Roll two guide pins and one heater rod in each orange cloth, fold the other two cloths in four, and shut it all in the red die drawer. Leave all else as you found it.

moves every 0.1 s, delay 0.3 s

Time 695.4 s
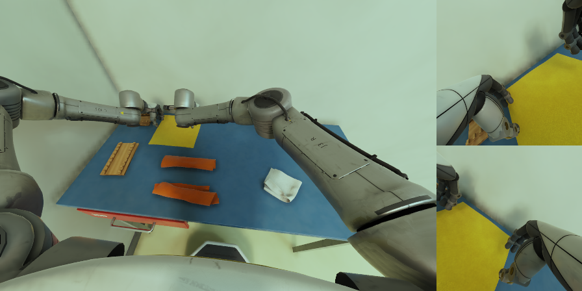C550 R466634401500600500510500599043t514521634i525580635m507581635r489581632e535560324 L416638407501600501490501401043t514479634i525420635m507420635r488419632e378543313 E506550

R502499498
hold
hold
hold
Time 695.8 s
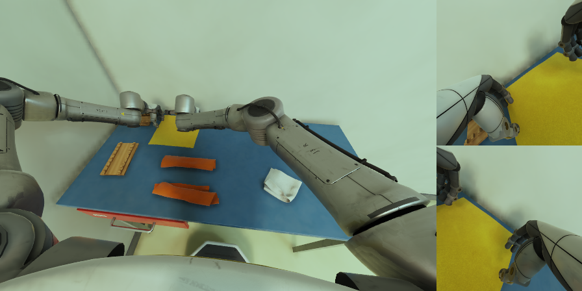C550 R465639401500600500510500599043t514521634i525580635m507581635r489581632e533564322 L416639407501600501490501401043t514479634i525420635m507420635r488419632e378544313 E506550

R503499498 L501498498
hold
R503498498
hold
hold
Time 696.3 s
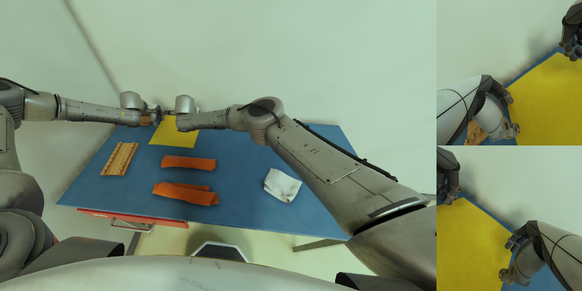C550 R466639401500600500510500599043t514521634i525580635m507581635r489581632e533564323 L416639407501600501490501401043t514479634i525420635m507420635r488419632e378544313 E506550

hold
R501508497 L501508498
R501517496 L502517498
R501518497e488513494 L502519498
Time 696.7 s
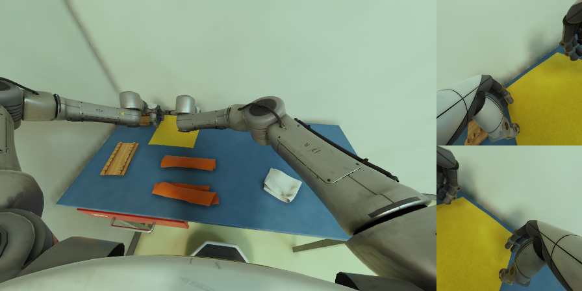C550 R466639401500600500510500599043t514521634i525580635m507581635r489581632e534564323 L416639407501600501490501401043t514479634i525420635m507420635r488419632e377544313 E506550

R501513498 L501513498
R502508498 L501508498
R501504497 L501504498
R501502497 L501502498
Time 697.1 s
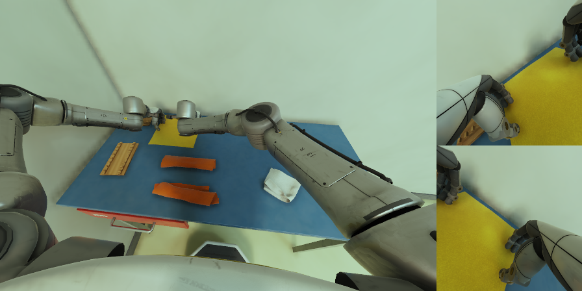C550 R466646401500600500510500600043t514521634i525580635m507581635r489581632e532568321 L417646407501600500490500401043t514479634i525420635m507420635r488419632e378549313 E506550

Rt500501500i500499500m500499500r500498500 L501502499t500498500i500501500m500502500r500502500
R501502499t500503500r500496500 L501502500t500495500i500502500m500501500r500505500
R501502500t501509499i500495500m500498500r500495500 L501502501t501490498i500505499m500503499r500506500
R501502501t501514497i499493499m500497499 L501502501t501485497i500508499m500504499
